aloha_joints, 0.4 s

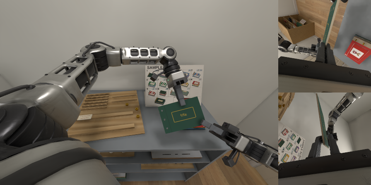R joints 72 30 -111 69 27 76 89, 443 -9 188, -22 93 31, -69 -37 63, 22. L joints 97 40 -97 84 139 -78 -15, 441 88 241, -33 -61 -72, 68 38 -63, 3. Torso joints 472. Base. Camera 108 53 509, 63 49 -60, 62 -79 0
[1.691, 0.700, -1.698, 1.473, 2.421, -1.361, -0.261, 0.03, 1.250, 0.519, -1.932, 1.204, 0.468, 1.331, 1.555, 0.20, 0.472, 0.000, 0.000, 0.000]

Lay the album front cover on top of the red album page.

[1.691, 0.701, -1.698, 1.472, 2.422, -1.362, -0.261, 0.00, 1.252, 0.512, -1.927, 1.216, 0.470, 1.312, 1.552, 0.00, 0.472, 0.000, 0.000, 0.000]
